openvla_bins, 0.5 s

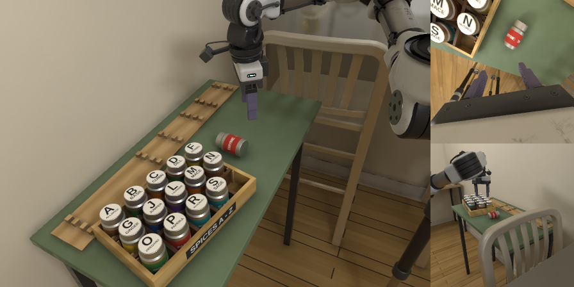R 79 -90 756, 11 77 63, -11 -62 78, 68. Base. Camera 585, -7 -78 -62

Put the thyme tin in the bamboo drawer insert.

101 121 159 129 195 124 159 128 128 128
